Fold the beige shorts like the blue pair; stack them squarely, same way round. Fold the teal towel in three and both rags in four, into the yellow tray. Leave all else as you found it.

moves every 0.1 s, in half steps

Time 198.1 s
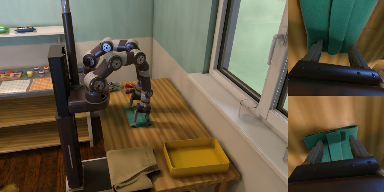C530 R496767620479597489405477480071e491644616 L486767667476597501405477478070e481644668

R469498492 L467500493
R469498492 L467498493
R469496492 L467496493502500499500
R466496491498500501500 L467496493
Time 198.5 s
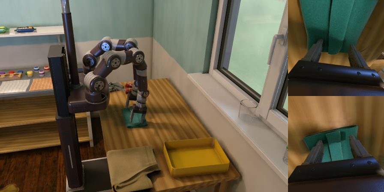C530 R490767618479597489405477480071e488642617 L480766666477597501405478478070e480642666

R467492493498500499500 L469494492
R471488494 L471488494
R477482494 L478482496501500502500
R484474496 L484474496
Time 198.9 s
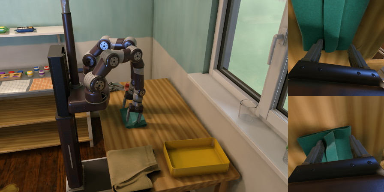C530 R484764617480597488405478480071e486639617 L474764664476597502405477478070e478639665

R493470498 L493470496500500500500
R500470500501500498500 L498470499499500496500
R506472500503500495500 L507472502498500494500
R511474503503500495500 L511474503500500494500
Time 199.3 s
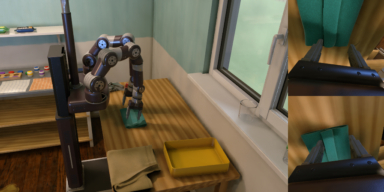C530 R485757617482598489404480480071e483633616 L474757664480598501404480478070e475633665

R516478504503500497500 L516478504501500496500
R518482503503500497500 L518482505499500496500
R518486503503500495500 L518486503499500496500
R511490503 L513490502
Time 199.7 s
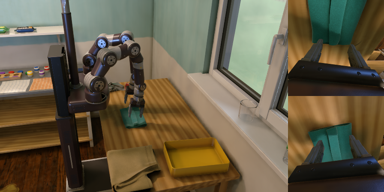C530 R489754618485598491404483480071e482629614 L478754665482598501404483478070e473630666

R504494501
R502498499
hold
hold
hold
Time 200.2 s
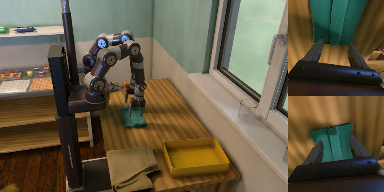C530 R489754618485598491404483480071e482629613 L479754665483598501404483478070e473629666

R500498500 L500498500 B499500500
R502498501 L504498501 B498500500
R507498502 L507498502 B496500500
R509500504 L509498502 B494500500
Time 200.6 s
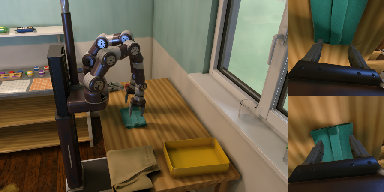C530 R490754618485598491404483480071e482629613 L479754666482598501404483478070e473629667

R511500503 L513498502 B492500500
R516498504 L518498503 B490500500
R520498505 L520498505 B489500500
R522498504 L520498505 B488500500
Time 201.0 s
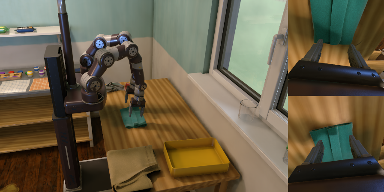C530 R489754618485598491404483480071e479630612 L479753665482598501404483478070e470630666

R524498506 L524500504 B487501500
R524498506 L526500505 B486501500
R527498507 L527498507 B485500500
R526500505 L529498506 B484500500
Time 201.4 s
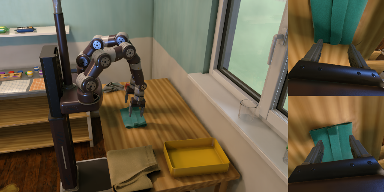C530 R489754618485598491404483480071e475632610 L479754666482598501404483478070e465632667

R529498506502500499500 L528498504 B484500500
R531498506 L529498506 B484500500
R529498506 L529498506 B484500501
R529500506 L529498506 B484501501
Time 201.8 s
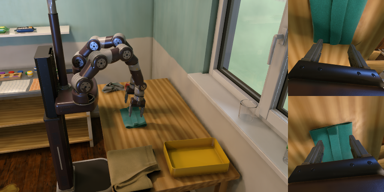C530 R489754618485598491404483479071e471633608 L479753665482598501404483478070e460634666

R529500506 L529498506 B484501500
R527498507 L526500505 B485500500
R524498506 L526498505 B486500500
R524498504 L524498504 B487500500
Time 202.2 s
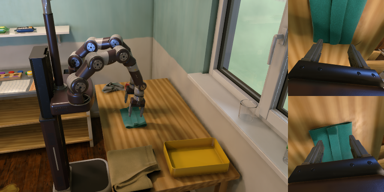C530 R489754618484598491404483480071e467636607 L479753665482598501404483478070e455636666

R522498504 L522500504 B488500500
R518498505 L518500505 B489500500
R516500504 L516498504 B490500500
R513498502 L513498502 B492500500
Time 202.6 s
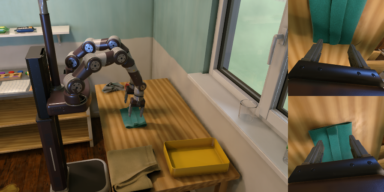C530 R489754618485598491404483480071e463638606 L478754665482598501404483478070e452638666

R511498501 L509498502 B494500500
R509500502 L507498502 B495500500
L504498501
hold
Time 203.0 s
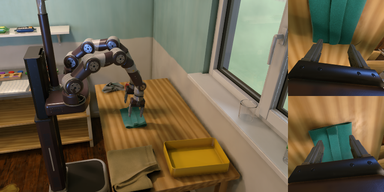C530 R489754618485598491404483480071e462639605 L478753665482598501404483478070e450639665

hold
R500498500500500500492 L500498500500500500493
R502500501501500498500 L502500499499500498500
R505504505503500497484 L506504498499500496484
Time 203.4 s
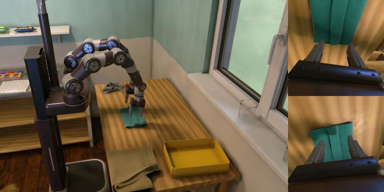C530 R489754618486599492403484479049e462639605 L479754665483599500404484478050e450639665

R510508507503500495500 L510508499500500494500
R515510510504500493480 L514512498500500492479
R518514512506500492500 L516514498499500490500
R520518511506500490481 L516518498499500488481
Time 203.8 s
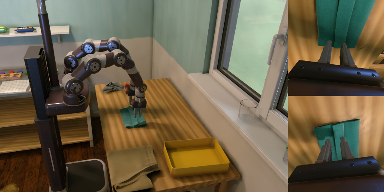C530 R493757621490599495403490479012e463641606 L482757665489599500403490478012e451641665

R517520510506500490500 L516520498499500488500
R513520509506500490495 L514520498499500490495
R512520507504500493500 L512522499500500492500
R510522506503500495500 L510524497
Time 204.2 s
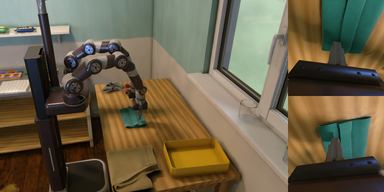C530 R497762623496600498402496479000e464645606 L486762665496600500402496478000e452644665

R505522503 L505522496
R502520501 L503518497499500498500
R500514500 L502514499
R500510500 L500510500
